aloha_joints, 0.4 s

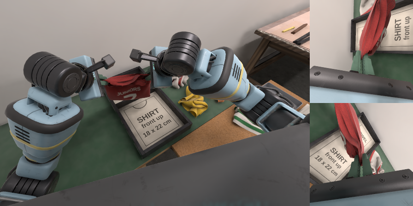R joints 68 29 -48 122 38 -95 -23, 508 -99 1060, 61 24 -75, 79 -14 60, 8. L joints 54 6 -31 118 17 -104 -50, 518 56 1064, 64 -26 -72, -76 -5 -65, 6. Torso joints 483. Base. Head -15 52. Camera 130 -20 1398, 59 -16 -79, -26 -97 0
[0.945, 0.099, -0.543, 2.065, 0.292, -1.815, -0.872, 0.05, 1.188, 0.507, -0.832, 2.129, 0.669, -1.652, -0.401, 0.07, 0.483, 0.000, 0.000, 0.000, -0.263, 0.909]

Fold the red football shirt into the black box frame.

[0.945, 0.100, -0.542, 2.066, 0.293, -1.814, -0.873, 0.07, 1.188, 0.507, -0.833, 2.129, 0.666, -1.653, -0.399, 0.04, 0.483, 0.000, 0.000, 0.002, -0.263, 0.909]
